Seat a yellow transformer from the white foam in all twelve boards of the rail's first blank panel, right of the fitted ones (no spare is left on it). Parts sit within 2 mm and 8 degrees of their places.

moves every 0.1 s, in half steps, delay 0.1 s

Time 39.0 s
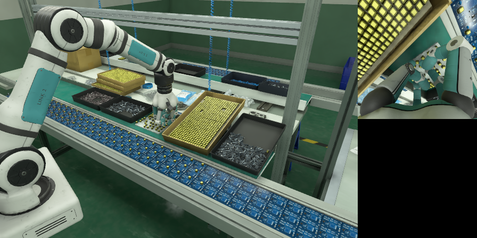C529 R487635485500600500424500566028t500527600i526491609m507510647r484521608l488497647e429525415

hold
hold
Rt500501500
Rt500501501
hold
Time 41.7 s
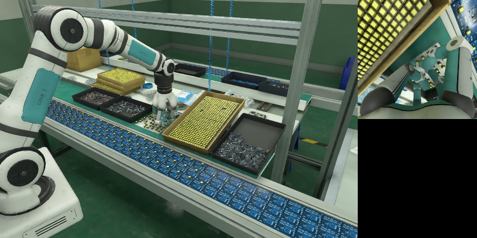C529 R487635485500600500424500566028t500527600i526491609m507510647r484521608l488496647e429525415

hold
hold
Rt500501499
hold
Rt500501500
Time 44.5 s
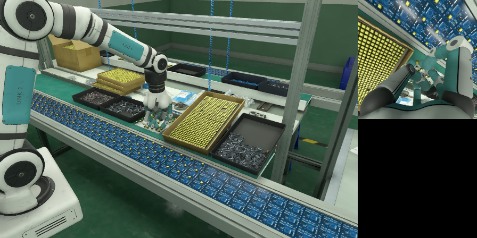C529 R481624460500600501442499582029t500528599i526491609m507510647r484521608l489496647e418514398

R540502394498520501500
R552502399498520501500
R561502403498522501500t500500499
R566504406500522500500
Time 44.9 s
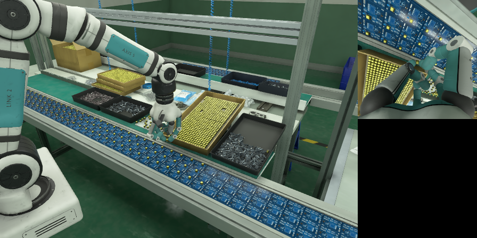C529 R491625438500600501456499590028t500527600i526491609m507510647r484521608l489496647e416512390

R567502408500522500500
R567502408498520499500t500501500
R567502408498520499500
R567504408498522499500
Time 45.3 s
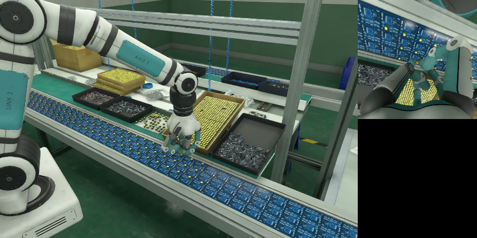C529 R505626419500600501471499596028t500527599i526491609m507510647r484521608l489496647e422513387

R567504408499522498500t500499501
R565508410499522498500
R561518418500522500500
R552530430498520501500
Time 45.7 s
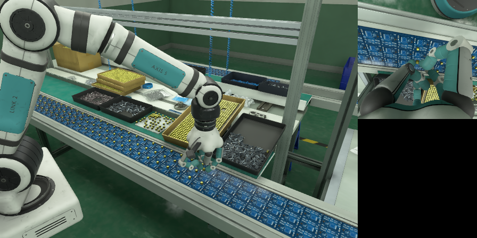C529 R520627400500600501487499599028t500527600i526491609m507510647r484521608l489496647e431516383

R530536457498516499500t500500499
R509534485499514498500
R498526499499508498500t500501498
R498518501t500501500
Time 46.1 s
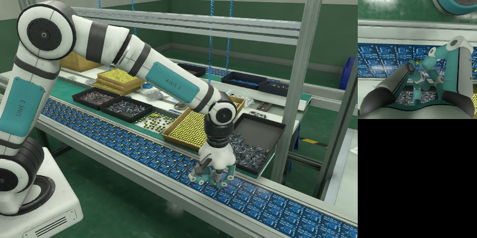C529 R526635393500600501499499600028t500527599i526491609m507510647r484521608l489496647e439520381

R498510501
R498506501
Rt500499501
hold
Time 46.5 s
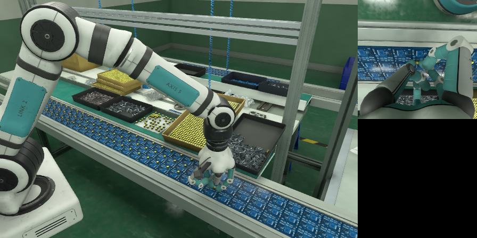C529 R526637393500600500499500600028t500528599i526491609m507510647r484521608l489496647e440520382

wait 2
Rt500500499
hold
Rt500501499
hold
Rt500501500
hold
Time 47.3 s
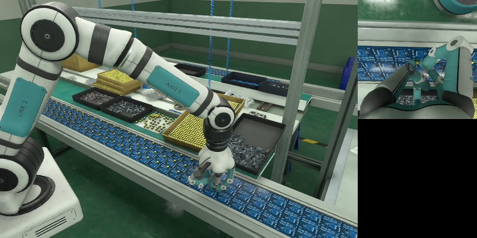C529 R526637393500600500499500600028t500528599i526491609m507510647r484521608l489496647e440520382

Rt500499501
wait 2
R500500500500498500500
R500500500500496500500t500500499
R498500499500496500500
hold
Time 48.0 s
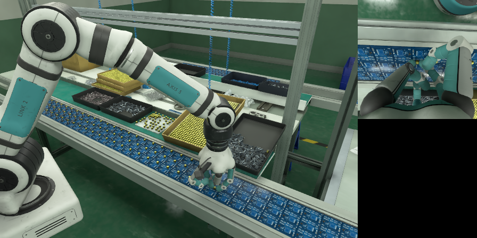C529 R526638393500600500497500600028t500527599i526491609m507510647r484521608l489496647e440521382

Rt500501500
hold
hold
R500498500500502500500t500499501
